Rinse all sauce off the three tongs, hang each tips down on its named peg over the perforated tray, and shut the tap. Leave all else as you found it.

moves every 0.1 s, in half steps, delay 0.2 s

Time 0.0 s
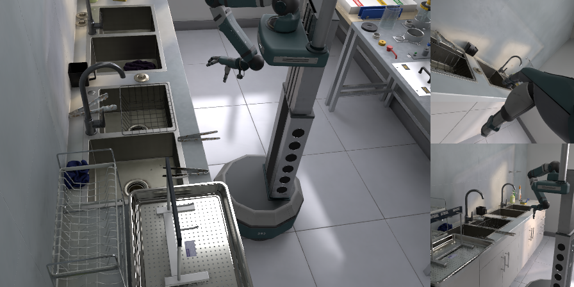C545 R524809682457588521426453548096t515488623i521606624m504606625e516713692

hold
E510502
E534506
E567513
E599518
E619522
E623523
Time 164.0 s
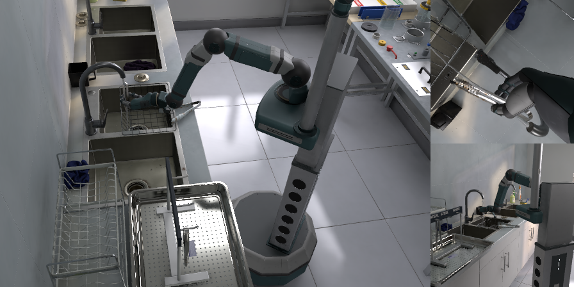C545 R421802615430513570430504429019t516527625i524560626m507562626e516711594

hold
hold
hold
hold
hold
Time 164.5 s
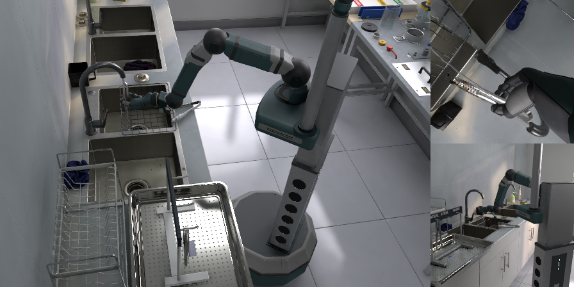C545 R421802615430513570430504429019t516527625i524560626m507562626e516711594

hold
hold
hold
R501500498498500499500
R501500496
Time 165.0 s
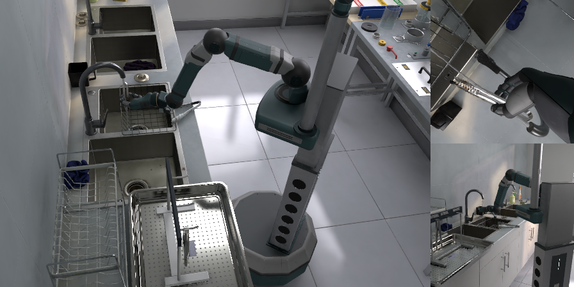C545 R421802615430513570430504429019t516527625i524560626m507562626e516711594

R501500496499500498500
hold
R501500498498500499500
R501498496498500499500
R501498496
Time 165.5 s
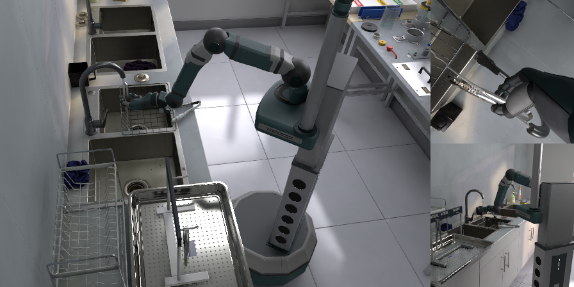C545 R421803614430514570430504429019t516527625i524560626m507562626e517711594

R501500498499500498500
hold
R500498500
hold
hold
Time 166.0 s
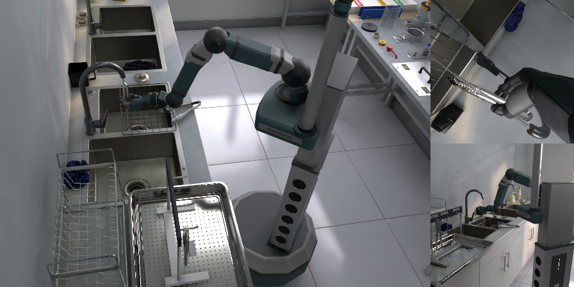C545 R421803614430516569430504429019t516527625i524560626m507562626e517710593

hold
hold
hold
hold
hold
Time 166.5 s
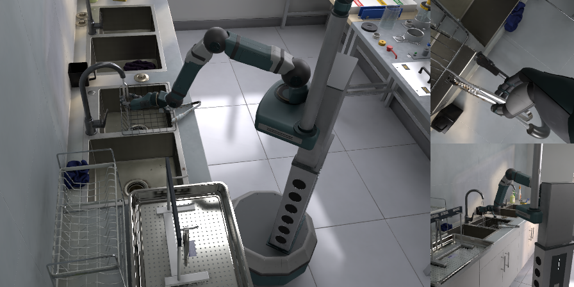C545 R421802614430516569430504429019t516527625i524560626m507562626e517710593

R502500499498500499500
hold
R501498498498500499500
R501500498498500499500
R501500498498500499500
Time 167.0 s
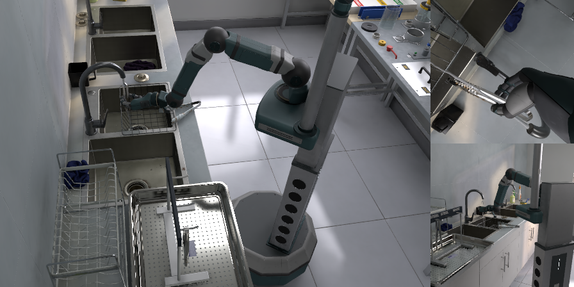C545 R421803613430517569430503429019t516527625i524560626m507562626e517710593

R501500498498500499500
R501500498496500499500
R501500498
R501500498495500505500
R500500500490502512500
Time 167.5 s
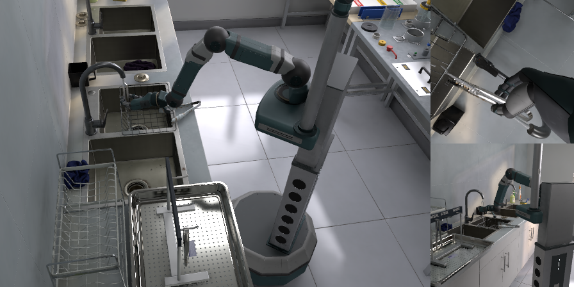C545 R421803613430519569430502429019t516527625i524560626m507562626e517709593

R499502502490502514500
R499500502490502514500
R502498501489502516500
R502498501492500514500
R500500500495500509500
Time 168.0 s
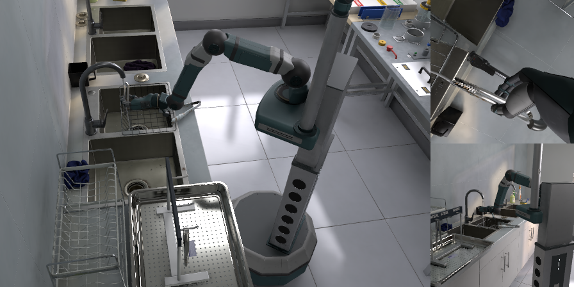C545 R421803613429518568430488430019t516527625i524560626m507562626e516712593

R500500500499500504500
R498498499501500502500
hold
R498500501502500501500
R498500501502500501500
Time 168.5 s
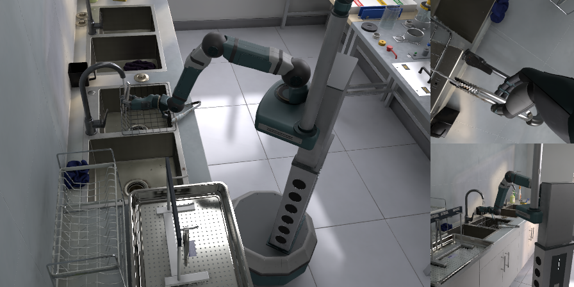C545 R421802613428515568430482431019t516527625i524560626m507562626e515715594

R498500501501500502500
R498500501501500502500
R498500501502500501500
R499500502504500501500
R499500502
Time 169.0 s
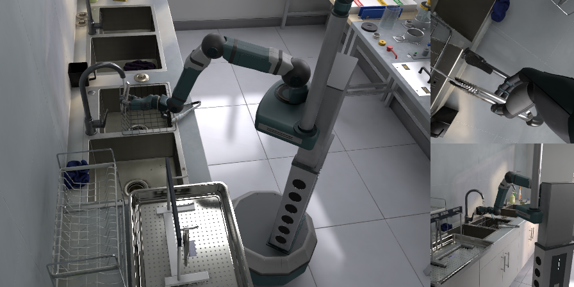C545 R420802613428513568430482430019t516527625i524560626m507562626e515716594

R498500501
R498500501502500501500
R498500501
R498500501501500502500
R498500501501500502500
